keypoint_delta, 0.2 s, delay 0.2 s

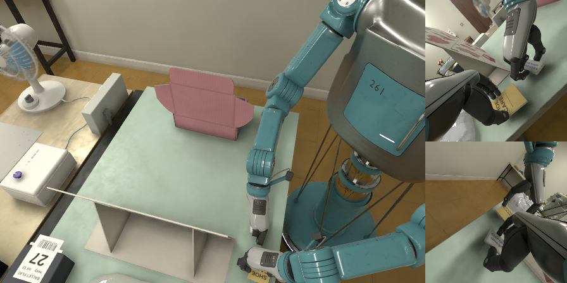R 113 836 340, 0 100 0, -13 0 -99, 18, tips 17 24 106, 17 69 107, 6 44 63. L 101 806 222, -1 100 0, 94 1 -35, 38, tips 14 -18 124, 21 -70 125, 4 -73 125. Base. Camera 850, -2 78 63, 100 3 0

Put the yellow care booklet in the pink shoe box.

R500466500498499485502499515t500502499i500496499m500500500 L500473499486499506513499496t502481496i499511497m500507498 B500500500
